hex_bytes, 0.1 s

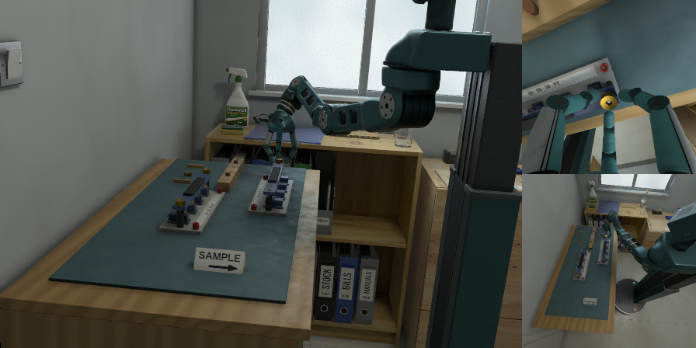R 83 459 1828, -1 100 -1, 84 1 55, 35, tips 0 -26 153, 22 13 152, -23 13 153. Base. Camera 1409, 1 27 96, 100 -5 0

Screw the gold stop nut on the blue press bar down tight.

800800800800800800CA68008348007E67F07FF8287E4809800800800
